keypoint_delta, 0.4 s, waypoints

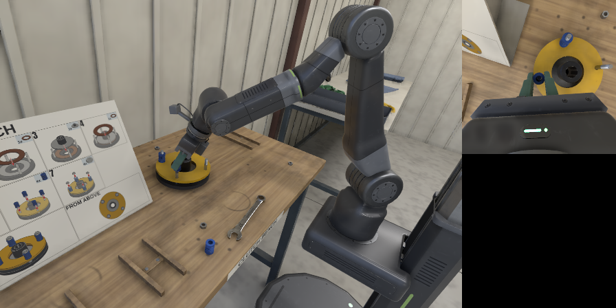R -102 443 690, -41 91 9, 21 0 98, 21. Base. Camera 536, 7 49 87, 99 -13 0

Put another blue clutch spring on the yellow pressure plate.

R500526500504500520495500479 B500500500
